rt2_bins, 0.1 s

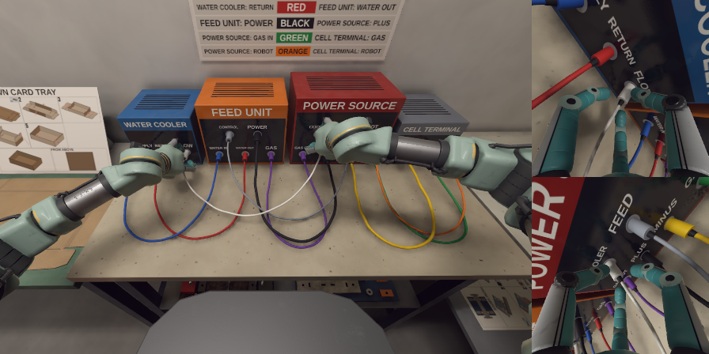R 655 -169 137, 82 0 -58, -58 -1 -82, 35, tips 0 -26 147, 22 12 147, -22 13 147. L 653 269 68, 81 0 -58, 58 0 81, 35, tips 0 26 147, 22 -13 147, -23 -13 147. Base. Head 0 45. Camera 108 0 529, 71 0 -71, 0 -100 0

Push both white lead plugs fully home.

0 124 125 134 128 128 128 196 128 128 128 128 128 128 128 128 128 123 131 135 128 128 128 196 128 128 128 128 128 128 128 128 128 128 128 128 128 128
